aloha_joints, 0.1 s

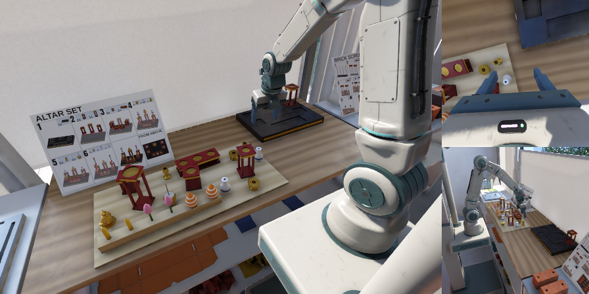R joints -8 12 -10 123 1 31 5, 505 -15 172, 25 -3 -97, -13 -99 0, 79. Torso joints 436. Base. Camera -99 413 587, 74 -30 -60, -41 -91 -6
[-0.133, 0.212, -0.170, 2.148, 0.017, 0.532, 0.087, 0.72, 0.436, 0.000, 0.000, 0.000]

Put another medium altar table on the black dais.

[-0.257, 0.160, -0.159, 2.214, -0.045, 0.563, 0.285, 0.72, 0.436, 0.000, 0.000, 0.000]
